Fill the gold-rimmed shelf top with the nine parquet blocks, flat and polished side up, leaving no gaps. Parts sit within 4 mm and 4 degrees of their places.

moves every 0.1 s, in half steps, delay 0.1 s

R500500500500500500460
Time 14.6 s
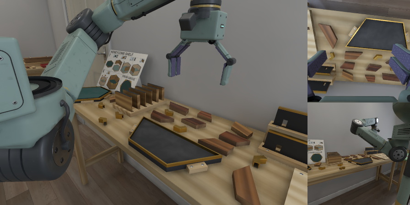C522 R527524346500600500422500563120e451497380

R503504508500496500460
R507510517500492500460
R517524536500482500460
R528538559500470500460
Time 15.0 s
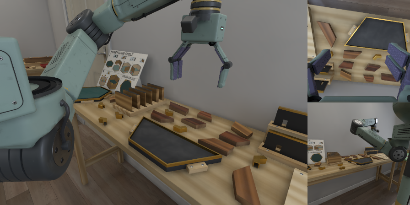C522 R528526348500600500420500560104e451497381

R537554583500458500460
R544566601500448500500
R549572612502444499500
R554576618502440499500
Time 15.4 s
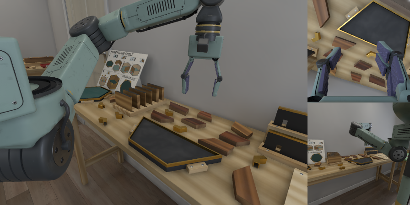C522 R537538366499600499405500531068e451501383

R553574614502442499500
R551576615502440499500e534526508
R551574615503442498500
R553574617503440498500
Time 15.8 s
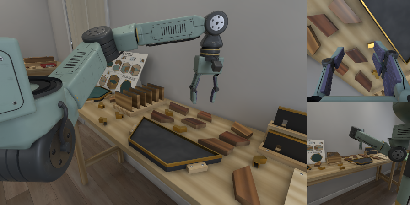C522 R548554391499600499401499488060e458507385

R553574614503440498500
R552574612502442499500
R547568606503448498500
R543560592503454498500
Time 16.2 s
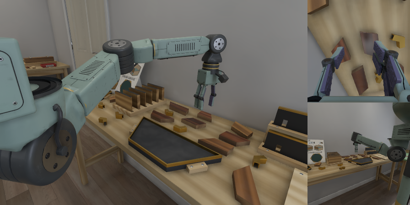C522 R558569415499600498414498448060e472516386

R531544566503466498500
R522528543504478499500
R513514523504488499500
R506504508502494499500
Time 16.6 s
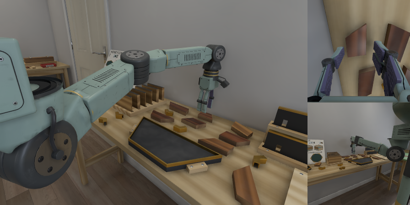C522 R564578427499600499428499431060e485524383

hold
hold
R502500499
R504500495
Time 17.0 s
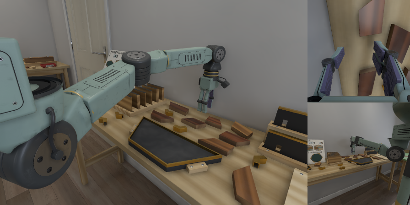C522 R564578428500600500429500430060e486524383

R505500487
R510500476500498500500
R513500469500496500500
R512500465500496500500
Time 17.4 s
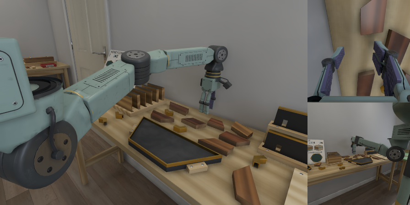C522 R566578424500600500430500429060e486524383

R511500466500496500500
R509500474
R508500480
hold
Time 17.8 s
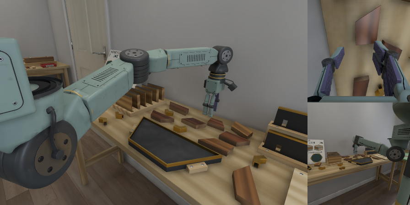C522 R568578418500600500431500427060e485523383

hold
hold
R504500495
R507500488
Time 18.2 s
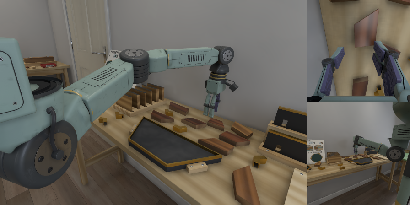C522 R568578417500600500431500428060e485523383

R508500480
R509500474
R510500472
R511500473
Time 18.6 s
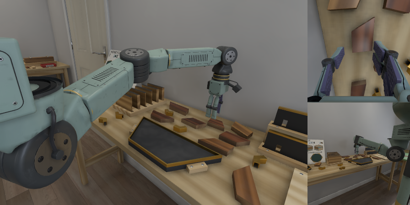C522 R570578413500600500431500428060e485522383

R510500479
R506498484
hold
hold
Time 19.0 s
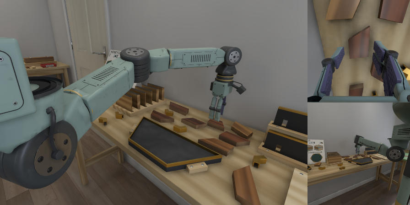C522 R572578408500600500431500428060e485522383

hold
hold
R501512502
R499524503
R499532503
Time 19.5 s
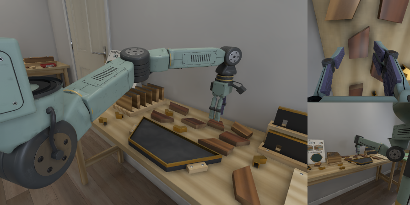C522 R572578408500600500431500428060e485522383

R498532501
R500524500
R500514500500500500484
R500506500
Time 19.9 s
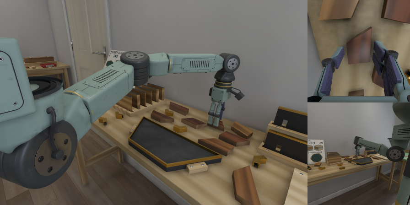C522 R572585409500600500431500428060e485525384

hold
hold
hold
hold
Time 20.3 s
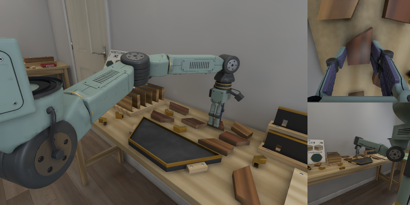C522 R572585409500600500431500428049e485525384

R500498500500500500495
R500488500
R500476500
R500462500500498500500
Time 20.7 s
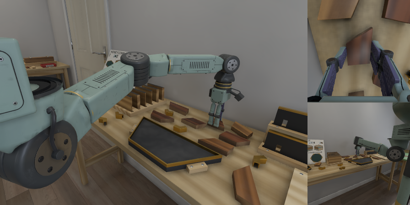C522 R572585409500600500431500428049e485525384

R499454498500496500500
R486450493500484500500
R469456487500468500500
R448470480500448500500
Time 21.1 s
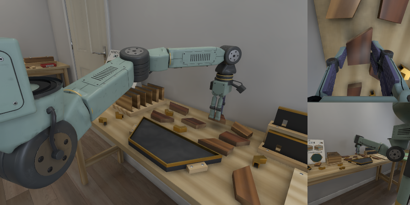C522 R571576408500600500435500424049e484521383

R430484472500428500500
R413496465498410501500
R403500460497398499500e395480516
R399502458497392499500e391504518
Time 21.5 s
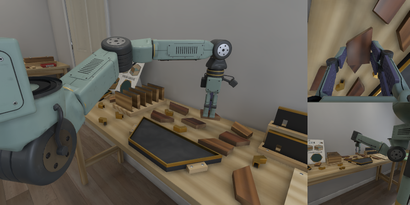C522 R557571403500600501478501402049e468513386

R399500458497390499500e393502510
R399500458497394502500e401506504
R399500458497394502500e402498494
R399502458498392501500e402508491
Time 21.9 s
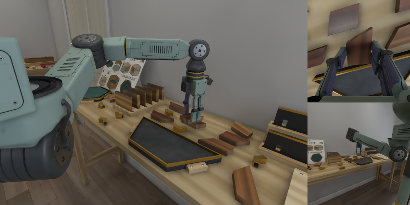C522 R536571394501600501553500415049e445513388

R399500458498392501500e401502483
R400500459497394502500e403504479
R400500459497392502500e403502471
R399504458498392501500e401490458
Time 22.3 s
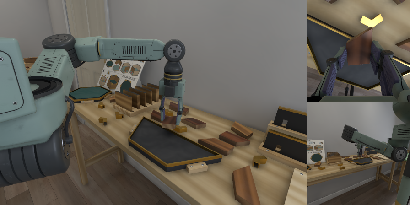C522 R515571385501600501597500477049e424513385

R403506460498398501500e406504458
R412508463498408501500e414512459
R429510471498424501500e431504460
R452510479498446501500
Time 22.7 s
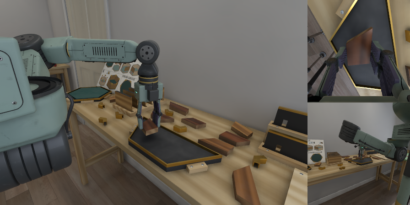C522 R494573377501600501587499549049e404514376

R471506486498468501500
R487504495498486501500
hold
hold
